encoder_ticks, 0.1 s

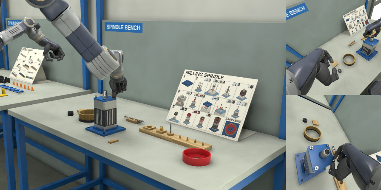R joints 28 41 -76 70 42 -48 -5, 543 -33 1009, -1 -1 -100, 74 67 -1, 6, tips 17 32 106, 18 63 107, 7 44 71, -10 40 63, -21 39 58. L joints 76 38 -52 88 66 -86 -21, 463 352 1152, -8 -33 -94, -97 25 -1, 8, tips 18 -30 106, 18 -64 108, 6 -44 74, -10 -40 66, -21 -39 59. Torso joints 842. Base. Camera -478 -1222 1382, 70 68 -22, 70 -71 1
2365,2514,1186,2848,2531,1506,1995,6,17,32,106,18,63,107,7,44,71,-10,40,63,-21,39,58,2915,2482,1454,3054,2794,1071,1805,8,18,-30,106,18,-64,108,6,-44,74,-10,-40,66,-21,-39,59,842,0,0,2048

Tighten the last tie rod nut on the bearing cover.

2336,2582,1190,2747,2826,1480,1607,6,17,32,106,18,62,107,7,44,73,-10,40,65,-21,39,59,2916,2482,1454,3054,2794,1071,1805,9,18,-31,107,17,-64,108,6,-44,74,-10,-40,65,-21,-39,59,842,0,0,2048
